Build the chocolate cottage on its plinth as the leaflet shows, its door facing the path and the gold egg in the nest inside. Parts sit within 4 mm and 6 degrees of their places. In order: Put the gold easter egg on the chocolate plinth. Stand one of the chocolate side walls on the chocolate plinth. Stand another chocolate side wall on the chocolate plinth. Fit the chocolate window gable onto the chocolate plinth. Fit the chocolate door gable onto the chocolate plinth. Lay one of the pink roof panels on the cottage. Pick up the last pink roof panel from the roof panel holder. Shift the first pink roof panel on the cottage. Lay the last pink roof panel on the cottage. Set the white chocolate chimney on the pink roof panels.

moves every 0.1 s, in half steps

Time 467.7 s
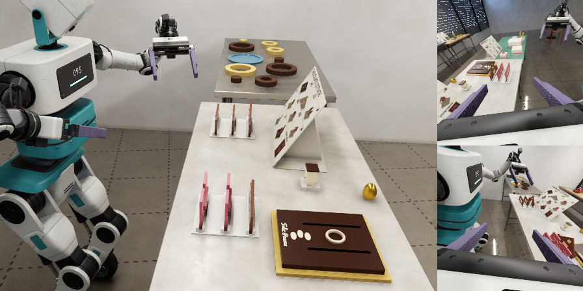C528 R412616478532547583594493467128e336635431 L465610573519547414402501479128e423630677

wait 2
R502502501
R506502501
R510504503501500503500e512504500
R511506504e518508501
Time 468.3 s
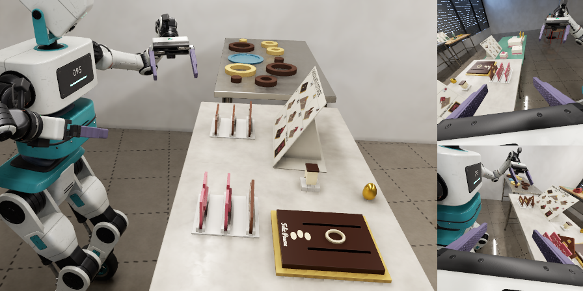C528 R413616479531547583594494467128e337635431 L465610573519547414402501479128e423630677

R516510504500500504500e521510500
R519510506e523508500
R525510509500502504500e526508499
R527512513499502506500e531506499
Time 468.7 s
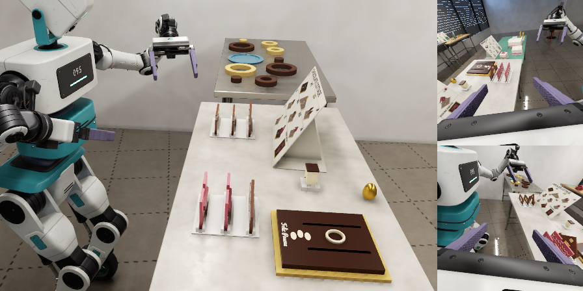C528 R418618480530548583594497467128e342636431 L465610573519548414402501479128e423630677

R530512517497500505500e535506499
R531512518495500504500e541504501
R535514520494500506500e544502500
R537514524493500508500e548498500
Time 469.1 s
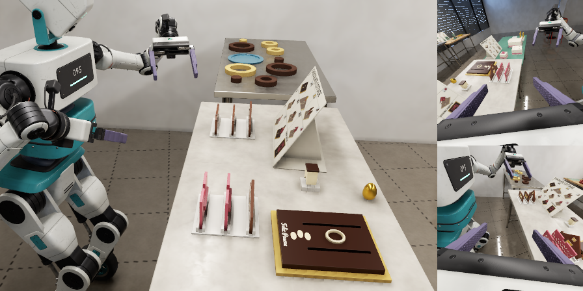C528 R424621484527552581595501468128e351637431 L465610573519548414402501479128e423630677

R539512525492500507500e551496499
R540512527490500506500e553492500
R540512527487500506500
R540512530485500505500
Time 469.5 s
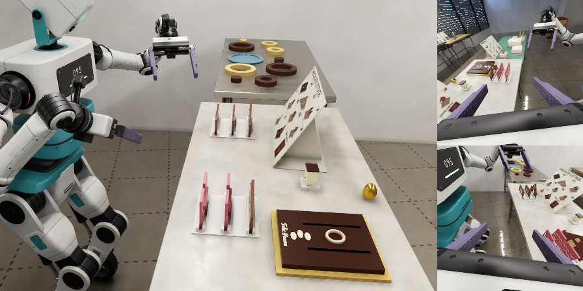C528 R433624490523560577595504468128e363635431 L465610573519548414402501479128e423630677

R541512528482500503500e555472501
R540510527479502504500e548468500
R540508523477504503500e550460501
R539508520476504502500e547458502
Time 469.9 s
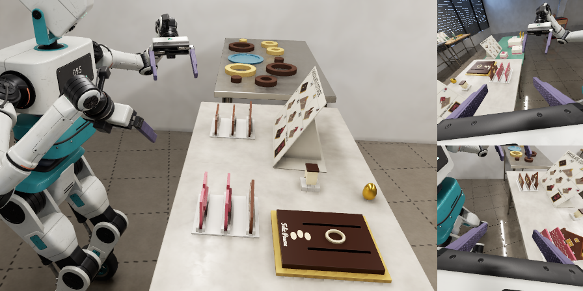C528 R442627496521572566595502467128e375628431 L465610573519548414402501479128e423630677

R538508517474506501500e545452503
R537506512473506498500e539450504
R536504505473508498500e535450506
R535502499471510498500e531448506
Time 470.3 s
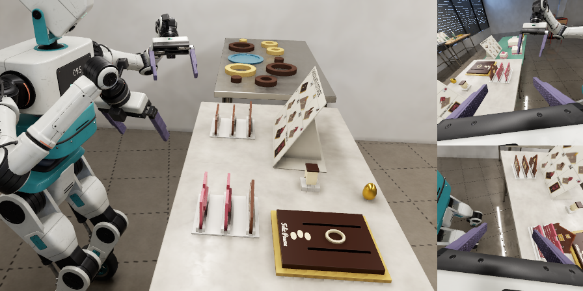C528 R450628499523584549593496464128e385617433 L465610573519548414402501479128e423629677

R533500494472510496500e525442505
R532498488471510495500e520442505
R532494481472512493500e518446505
R528492479474512492500e512448507 Le499498502
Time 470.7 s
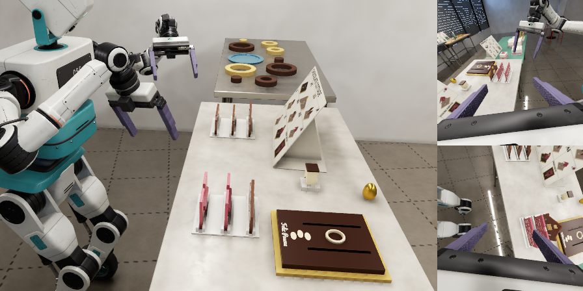C528 R457628496529592528589484458128e390605434 L465610573519548414402501479128e423629677

R525490477476512493500e508450507
R524488474476512493500e508452509
R522486473479512493500e501458505
R518486476483510493500e500460507
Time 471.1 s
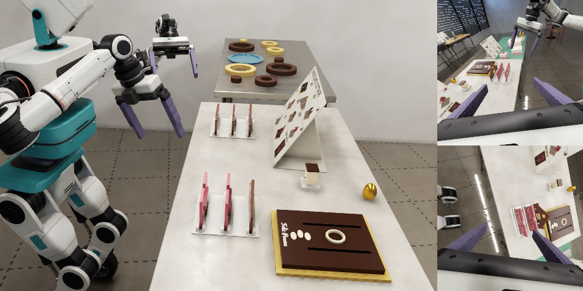C528 R463625491536593508584472454128e391594436 L465610573519547414402501479128e423629677

R516486477485508494500e500466507
R512488479487508495500e498476503
R507490483489506496500e500480504
R506492490492504498500e500482504
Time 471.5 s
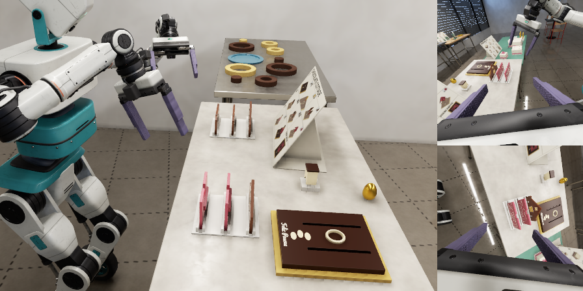C528 R465623487539592498581465453128e391588437 L465610573519547414402501479128e423629677

R504496493497502498500
R502498497498502499500
hold
hold
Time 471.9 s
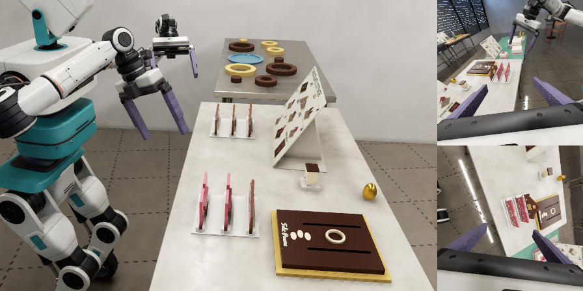C528 R466622486540591494579462452128e391587438 L465610573519548414402501479128e423629677

hold
B500500494
B500500483
B500500469
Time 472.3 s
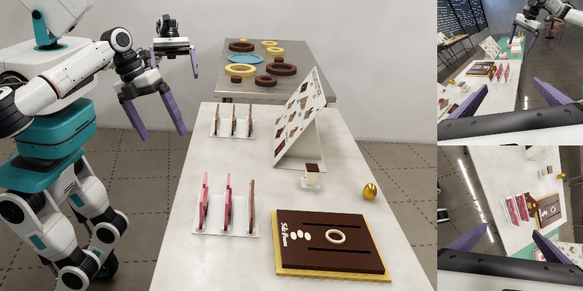C528 R464622483540591493578462451128e388587437 L466610571517547414402501481128e425629675

R499502497 L499500497 B500500455
B500500444
R498500499 L499500497 B500500436
R498500499 B500500430
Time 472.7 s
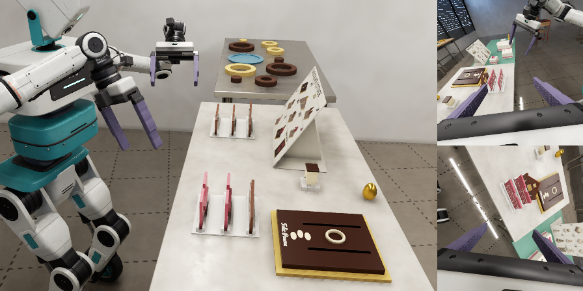C528 R450622466538591487569462439128e367587432 L465610552503548412400501498128e443629662

B500500427
B500500428
B500500432
B500500438
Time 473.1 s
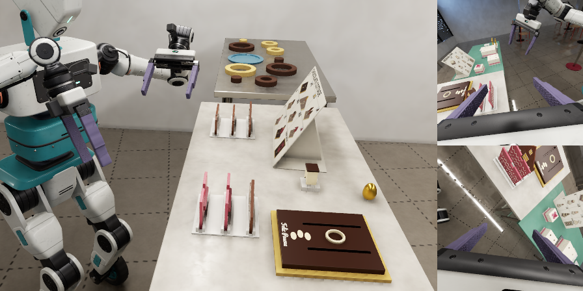C528 R429622449535591480556462426128e338587432 L461610530486548413401501517128e462629640

B500500447
B500500458
B500500471
R502500501 B500500485
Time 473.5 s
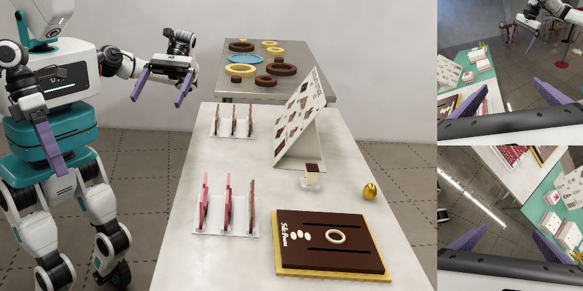C528 R410622438532591475544462419128e321587435 L454610513472548417405501532128e471629624

R503500502 L502500504 B503500497
B511500504
B522500508
B534500511
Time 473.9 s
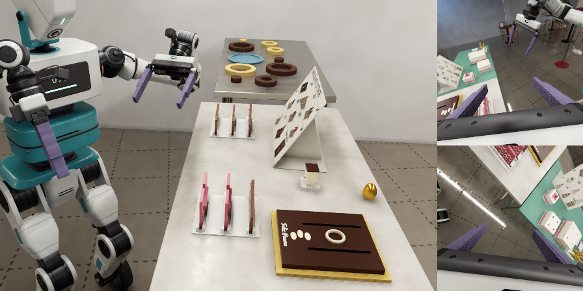C528 R412622437532591475544462419128e325587432 L457610512472547416405502532128e474629622

L502502497 B543501514
B551501517
B558501519
B563501520
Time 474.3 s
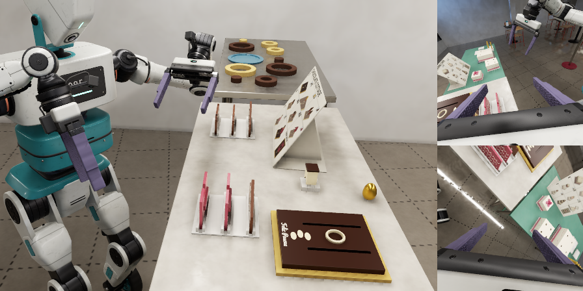C528 R433622426533591476548462421128e348587416 L473610503476547415404501527128e487629613

R503500499 B565501521
B566501522
B565501521
B562501520
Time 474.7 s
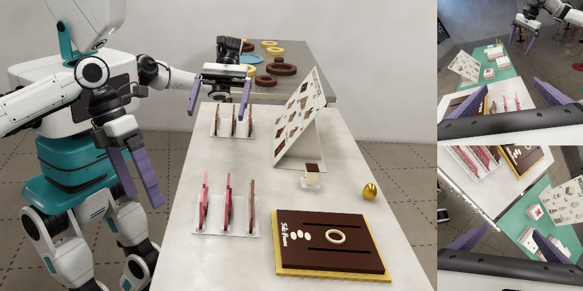C528 R467622410534591479553462424128e379587397 L502610491482547414402501521128e505629603

B557501519
R497500501 B551501517
B543501514
B534501511
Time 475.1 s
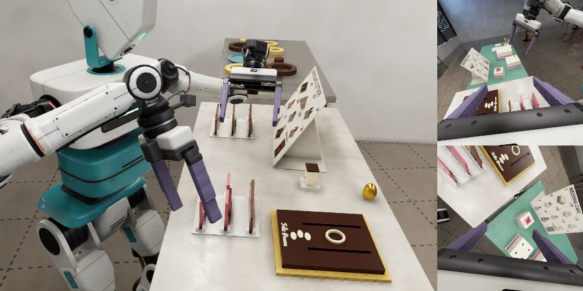C528 R489622402535592480557462427128e405587383 L520610484486548413401501516128e519629595

B523500508
B512500504
hold
hold
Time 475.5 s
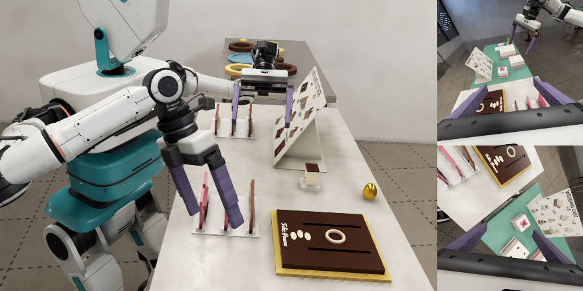C528 R499622399536592481558462428128e412587379 L528610481488548413401501514128e524629593

hold
hold
hold
L522514506502498501460
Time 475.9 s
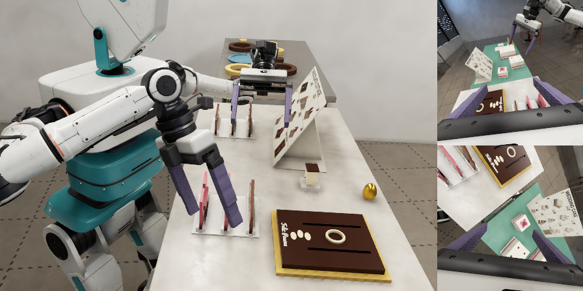C528 R498622399536591481558462428128e412587379 L528610481488548413401501514128e523629593

L549528512503496502460
L572540518509492508460
L586548524515486511500
L590550524519478511464
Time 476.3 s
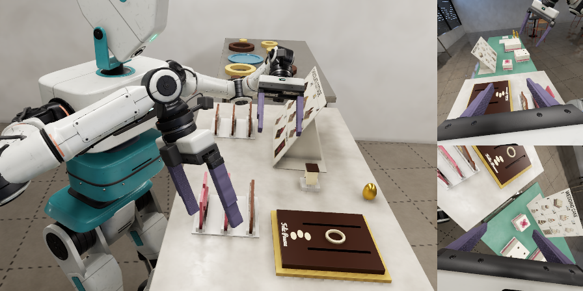C528 R498622399536591481558462428128e412587379 L545619486492554416400494506081e523630594

L586546524523474513500
L579540522524472514500
L573538521523472513500
L569536521521470512500
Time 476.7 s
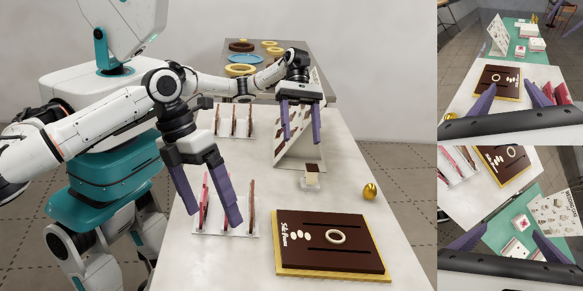C528 R498622399536591481558462428128e412587379 L561628491501567426403484484078e525627592

L566534522521470512500
L563532520519470511500
L561530519520470509500
L560530520518468508500
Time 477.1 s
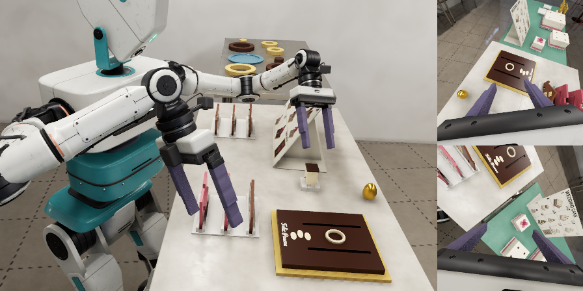C528 R498622399536591481558462428128e412587379 L575635495511578438411480460078e529624587

L558530519518468508500
L556530518517468507500
L556528518516466504500
L554530519516466504500
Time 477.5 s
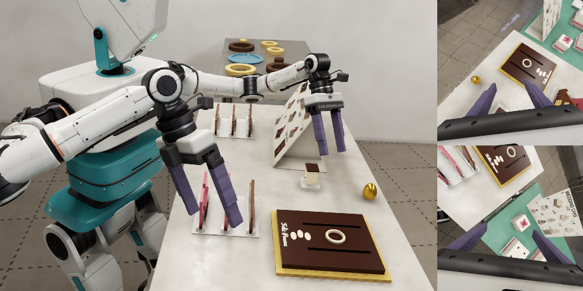C528 R498622399536591481558462428128e412587379 L586641499519584450422481440078e532622582

L555530517516466504500
L555530517515466502500
L554530519513466501500
L554532519513464501500
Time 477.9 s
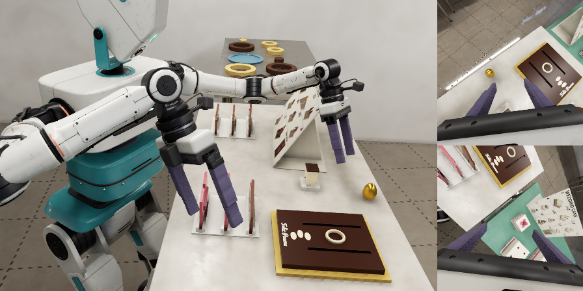C528 R498622399536591481558462428128e412587379 L599649503528590467444488418078e534621575

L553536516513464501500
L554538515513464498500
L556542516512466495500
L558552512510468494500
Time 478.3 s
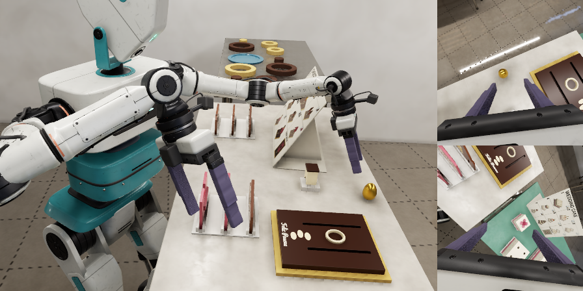C528 R498622399536591481558462428128e412587379 L611657507535592484467496406078e536621567

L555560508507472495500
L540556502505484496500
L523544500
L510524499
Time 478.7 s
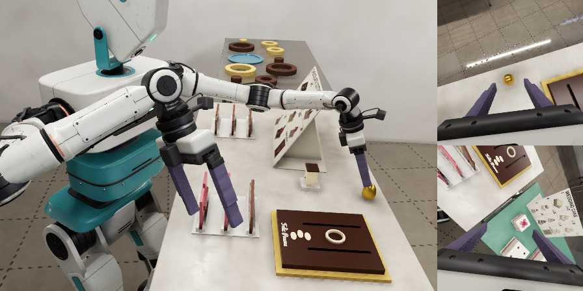C528 R498622399536591481558462428128e412587379 L619668508538592491477500403078e537622560

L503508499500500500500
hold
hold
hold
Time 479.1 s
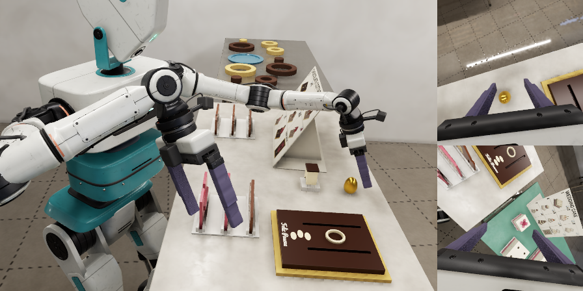C528 R498622399536591481558462428128e412587379 L619669507538592491477500403078e537623559

hold
hold
L485494505500492500500
L472488509500484500500
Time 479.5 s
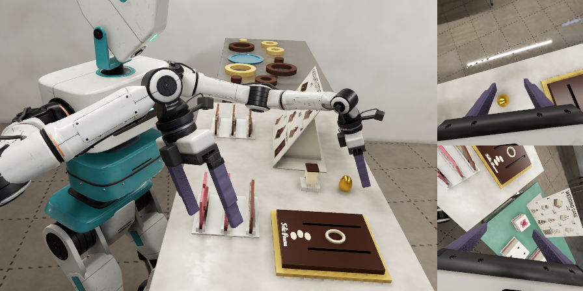C528 R499622399536591481558462428128e412587379 L617668508538592493481500402078e536623561

L468484512500478500500
L468484512501472503500
L468486512501468503500
L471486511501466503500
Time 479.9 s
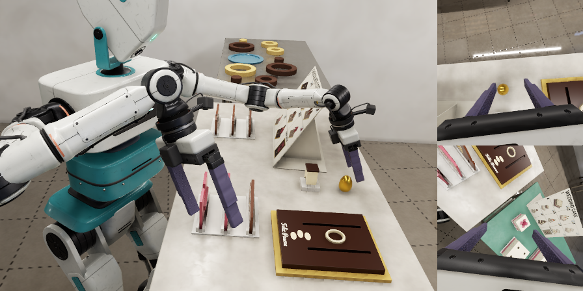C528 R498622399536591481558462428128e412587379 L610664511538592501503500400078e536624563

L473490510500466500500
L476494509500468500500
L484506512500472500500
L492514509501476498500
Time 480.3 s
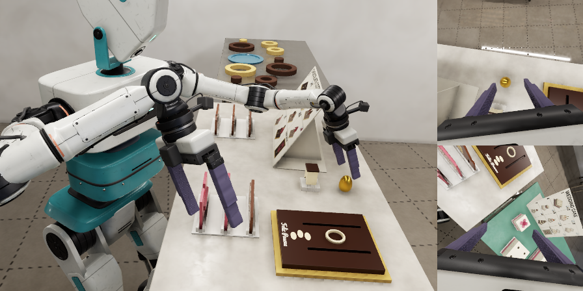C528 R498622399536591481558462428128e412587379 L606664513538592509526499403078e536624563

L502524508503486499500e499502497
L509528505502496501500
L508518502
hold
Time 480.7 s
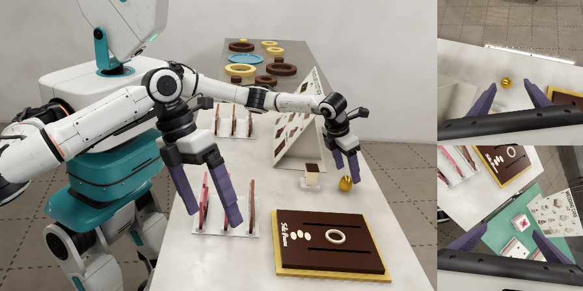C528 R499622399536591481558462428128e412587379 L607669514537592512530500405078e536625562

hold
hold
L504516505
L509534508498500499500
L513542510
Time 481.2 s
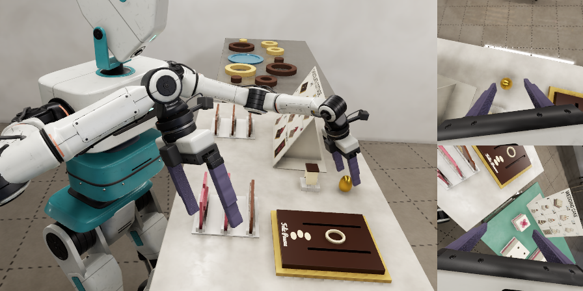C528 R498622399536591481558462428128e412587379 L608672515537592511530500404078e535626563

L515540506
L516538504
L514534503500500500481
L511528504
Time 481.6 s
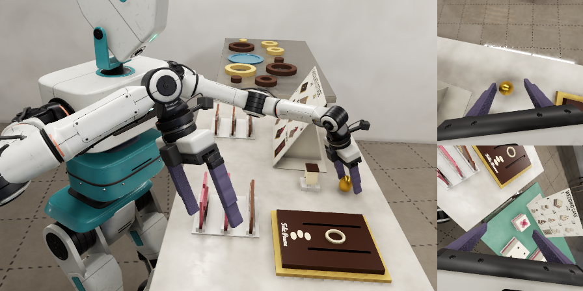C528 R498622399536591481558462428128e412587379 L611680516537592511530500405078e535629562

L508522502
L503512502
L502504501
hold
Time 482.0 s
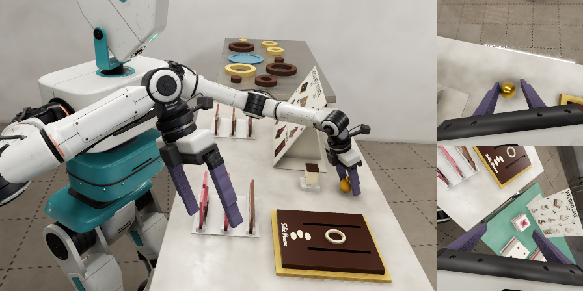C528 R498622399536591481558462428128e412587379 L612683516537592511530500404059e534630562

L500500500500500500479
hold
hold
hold
L500498500
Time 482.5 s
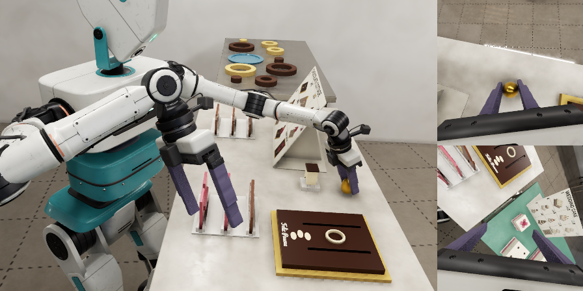C528 R498622399536591481558462428128e412587379 L612683516538592511530500404041e534630562

L500482500
L500466500
L500464500
L500470500
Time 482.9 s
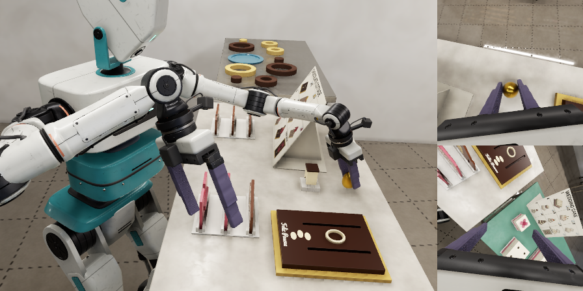C528 R498622399536591481558462428128e412587379 L612677516538592511530500404041e535628562

L500484500
hold
hold
L489494475
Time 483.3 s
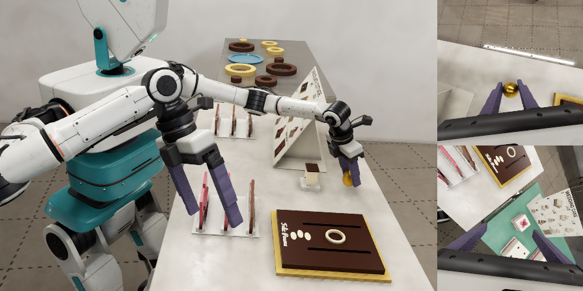C528 R498622399536591481558462428128e412587379 L612676516537592511530500405041e535627562

L477488448500502500500
L468480424501506498500
L463474412500508500500
L460468405500512500500
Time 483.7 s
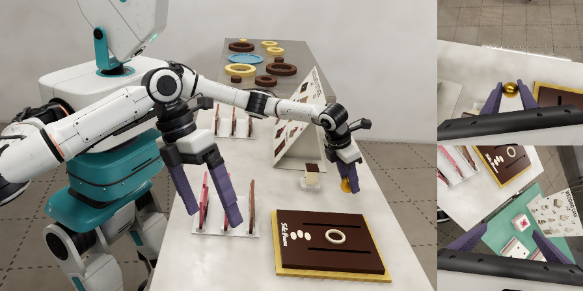C528 R498622399536591481558462428128e412587379 L606672501538592510526499403041e536626553

L459466403500514500500
L457466402500516500500
L457468402500518500500
L457468402501520498500e496468442
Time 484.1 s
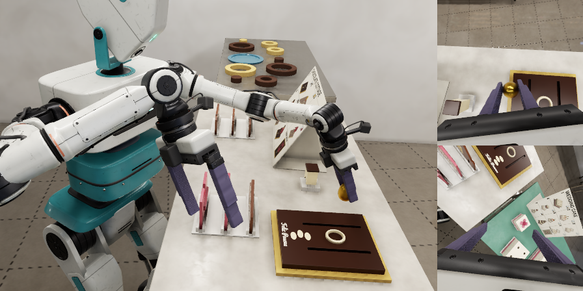C528 R498622399536591481558462428128e412587379 L595664477540592505512500401041e535622540

L458472400499520497500
L460480401499520497500
L461492404499522497500
L468514424499518497500
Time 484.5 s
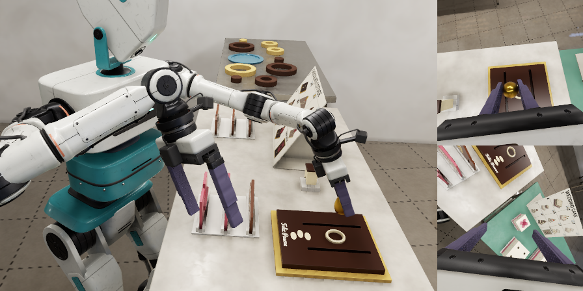C528 R498622399536591481558462428128e412587379 L587661456542591499497500400041e533617526

L478536446498512499500
L488546472500506500500
L496542491
L498526499
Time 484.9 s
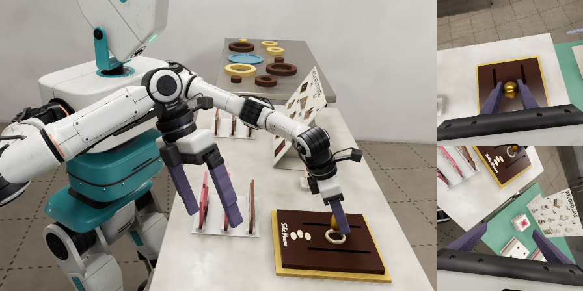C528 R498622399536591481558462428128e412587379 L584670451542591498493501400041e530620522

L500508500
hold
hold
L500500500
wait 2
L501504503
L501508505501500498500
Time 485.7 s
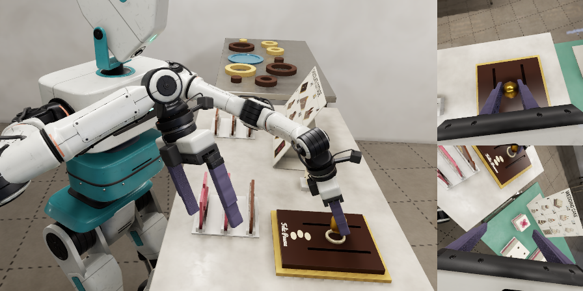C528 R498622399536591481558462428128e412587379 L585670451542591497493500400041e530621522

L501512505
L501514503
L500516500
L500516500
